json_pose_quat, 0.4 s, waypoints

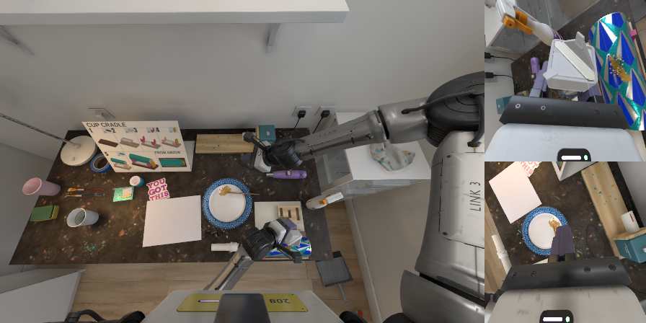R 444 -16 302, 18 69 -70, 97 -25 0, 0. L 197 -175 198, 21 -77 -60, -71 30 -63, 45. Base. Head 0 69. Camera 216 0 864, 36 0 -93, 0 -100 0
{"right": {"position": [0.444, -0.016, 0.302], "rotation": [0.234, -0.729, -0.567, -0.305], "gripper": 0.000}, "left": {"position": [0.197, -0.175, 0.198], "rotation": [0.086, 0.396, -0.803, 0.438], "gripper": 0.045}, "base": [0.000, 0.000, 0.000], "head": [0.000, 1.199]}

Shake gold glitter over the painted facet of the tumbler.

{"left": {"position": [0.197, -0.175, 0.199], "rotation": [0.089, 0.395, -0.802, 0.439], "gripper": 0.035}}
